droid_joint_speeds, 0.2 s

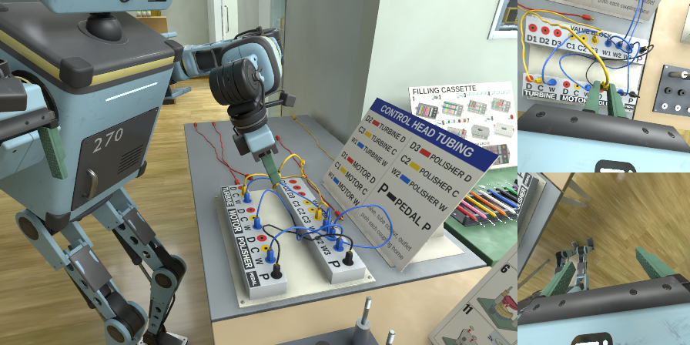R joints 160 85 -97 130 -61 115 -128, 299 -382 311, 0 0 -100, 0 -100 0, 110. L joints 128 3 -95 88 83 -96 116, 515 -22 197, 31 20 -93, 54 -84 0, 14. Torso joints 407. Base. Camera 707 -600 525, -32 82 -47, 93 37 1

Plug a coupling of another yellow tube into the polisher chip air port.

[0.01, -0.01, 0.01, 0.00, 0.01, 0.00, 0.01, 0.00, -0.15, -0.43, -0.46, 0.11, -0.73, 0.37, -0.04, 1.00, -0.002, 0.000, 0.000, 0.00]
